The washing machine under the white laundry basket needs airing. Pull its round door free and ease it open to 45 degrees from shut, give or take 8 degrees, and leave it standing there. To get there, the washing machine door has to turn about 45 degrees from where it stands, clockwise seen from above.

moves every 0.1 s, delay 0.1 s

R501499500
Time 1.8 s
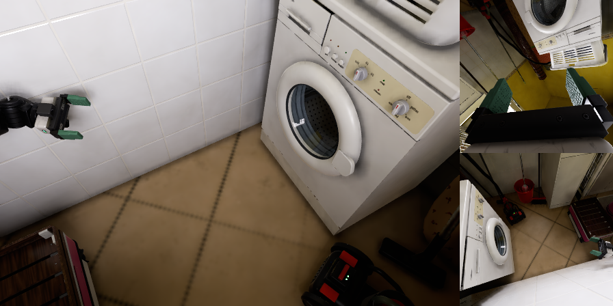C555 R399655391600506497505473596094e341644371

R508500498503500501500
R519502497508499503500
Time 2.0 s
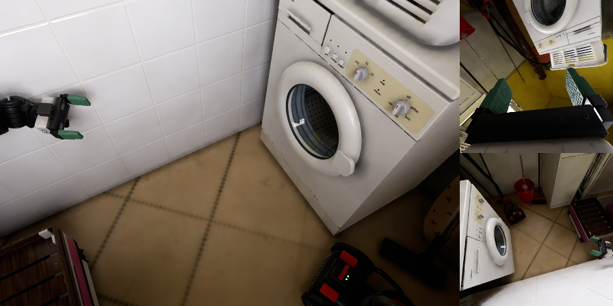C555 R399655391600506497505473596094e341644371

R532505495514498506500
R542507494519498507500
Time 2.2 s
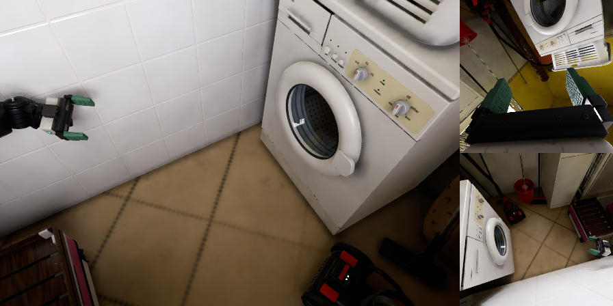C555 R404656390600509498505466594094e344643370

R550508492523498509500
R555508491524498510500
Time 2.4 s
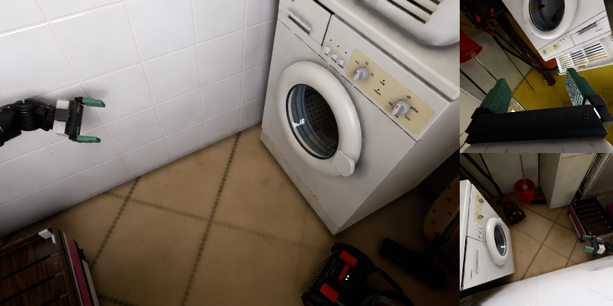C555 R413658389599514501506453588094e351642368

R557508490525499510500
R558508490525500510500
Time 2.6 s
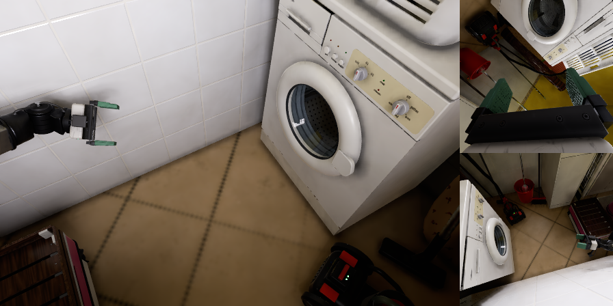C555 R424660387598521506508440579094e362641365

R558508490525501511500
R558507489524502511500
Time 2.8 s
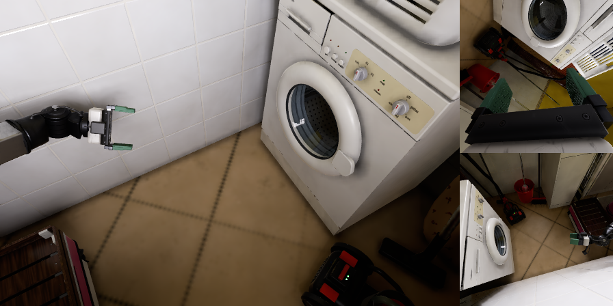C555 R436662385596527510513427567094e373641362

R558507489524502511500
R557507489523503511500
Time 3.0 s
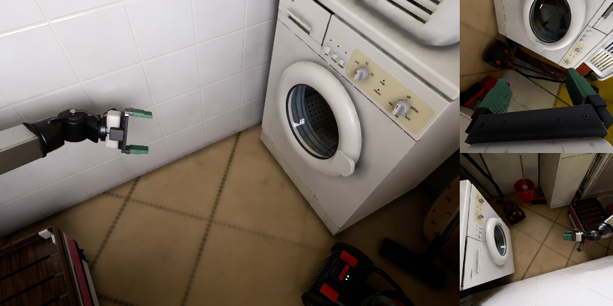C555 R448663383594532513520418554094e384640359

R557506489523503512500
R557506489522504512500
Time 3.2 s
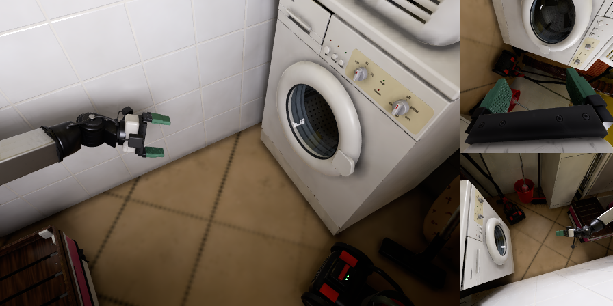C555 R459665381591537517528413540094e396640356

R558506488522505511500
R557506488521505511500
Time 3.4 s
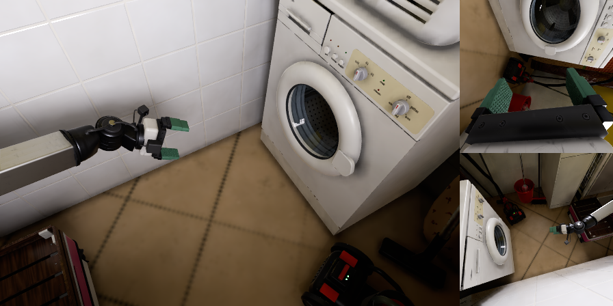C555 R471666379588542521536410525094e408639353

R557506488521505512500
R557505488520506512500
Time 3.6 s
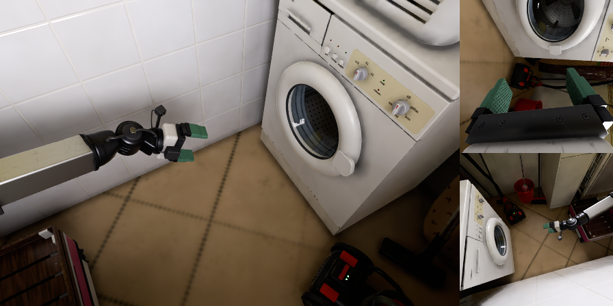C555 R483668376586545524544411510094e420639350

R558505488520507512500
R557505487520507512500
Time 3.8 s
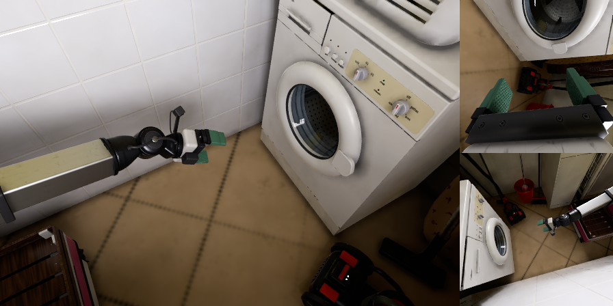C555 R495669374583549527552415495094e432639346

R557506487519507512500
R557506488519508512500
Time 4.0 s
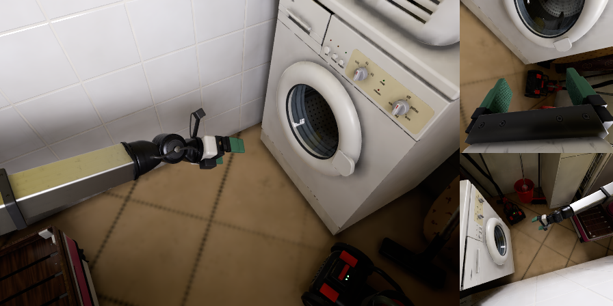C555 R506670371580552531559421481094e444639343

R557506489519508512500
R557506489519508512500
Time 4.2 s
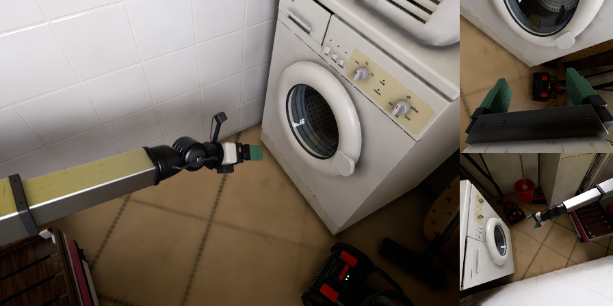C555 R518672369577554533563430467094e457639340

R558506489518508512500
R558507490518509512500
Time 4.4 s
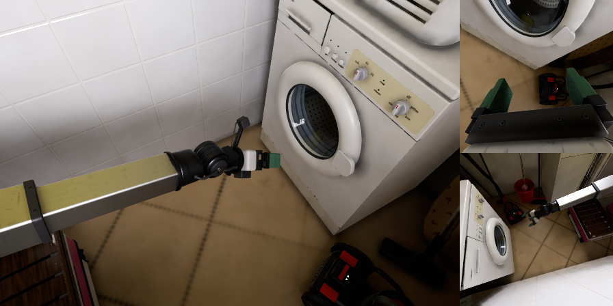C555 R530673366574556537567441455094e469640337

R558508491518509512500
R557509492517509512500
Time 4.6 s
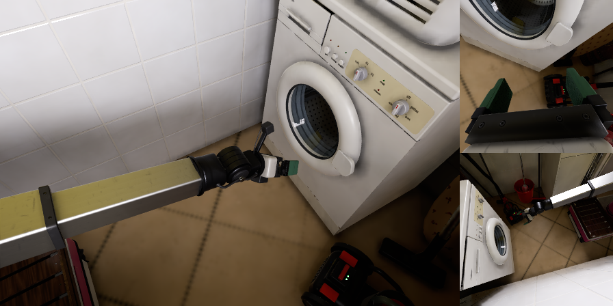C555 R542675364572558539568453444094e482641335

R557510494517509512500
R557512496517510512500
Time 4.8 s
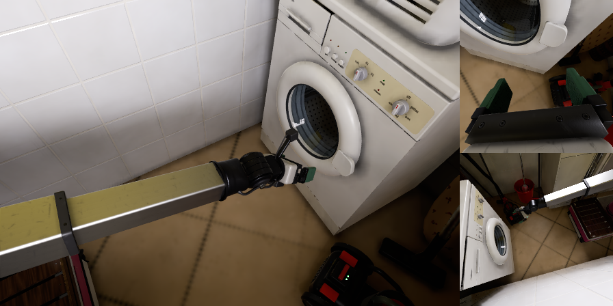C555 R553677363569559542568466435094e494642333

R553514500516509511500
R546515503514508510500
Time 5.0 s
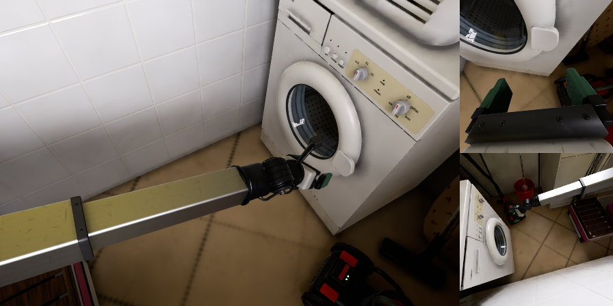C555 R565680362567559544565480427094e507644331

R536515506512506508500
R525514508509505507500
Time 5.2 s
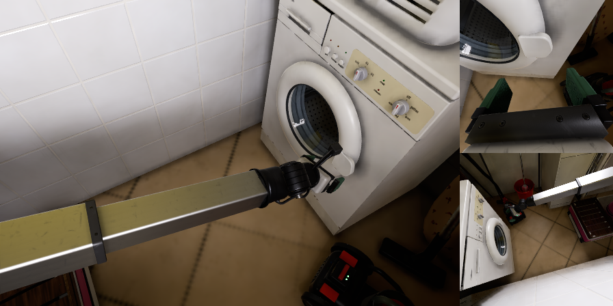C555 R574683363566559546563492422094e517647331

R515509507505503504500
R506503503
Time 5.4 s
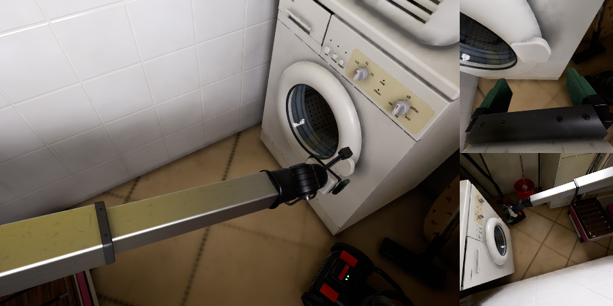C555 R578686365564560548560499420094e524651332

hold
R499499500500500500500
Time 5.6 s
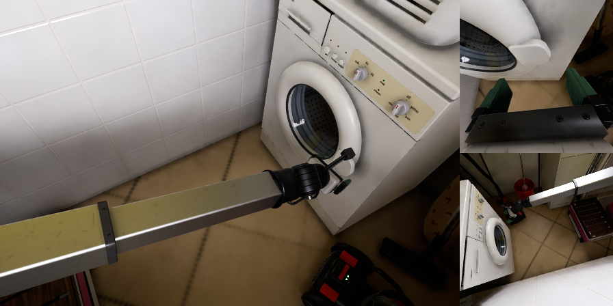C555 R579686365564560548560500420094e526652333

R500499500
R504502504
R511506509
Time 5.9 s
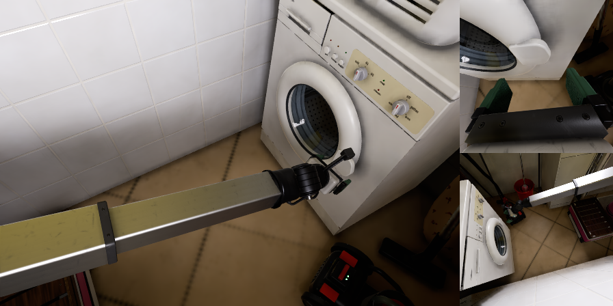C555 R579686365564560548560500420094e525652333

R516511515500501500500
R519513517
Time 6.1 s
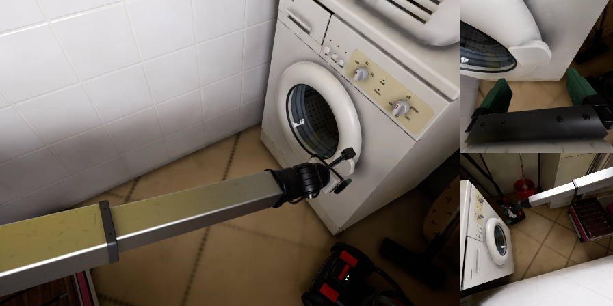C555 R581688367564560548560500420094e527653334

R518513516
R517512513
